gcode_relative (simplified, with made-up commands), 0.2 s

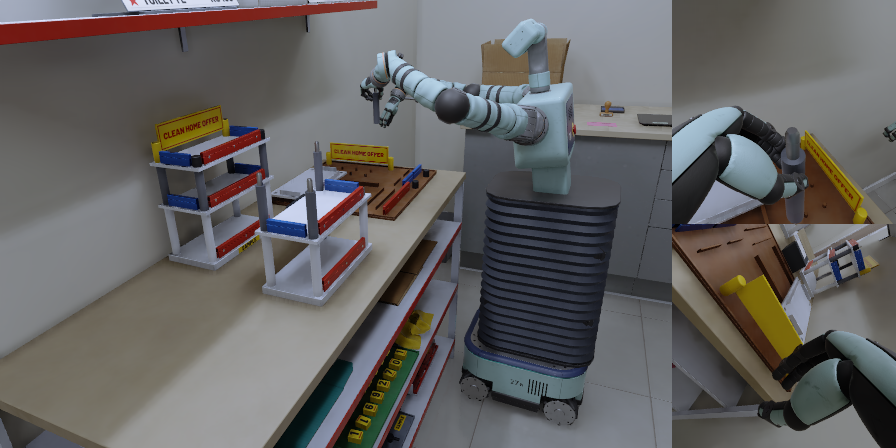R 663 -140 1022, 30 5 -95, 9 99 8, 24, tips 12 21 105, 18 58 105, 3 58 105. L 554 216 1202, 1 -67 -74, -100 1 -2, 16, tips 13 -25 104, 17 -53 105, 3 -53 105. Base. Camera -146 1820 1507, 44 -80 -40, -89 -46 -5

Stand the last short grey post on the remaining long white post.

T1 G91 G1 X-0.1 Y2.5 Z0.4 A-0.1 B0.0 C0.0 S24.4
T2 G91 G1 X-0.2 Y2.8 Z-0.4 A0.0 B0.0 C0.0 S1.4
M100 (base) -4.4 33.5 1.6
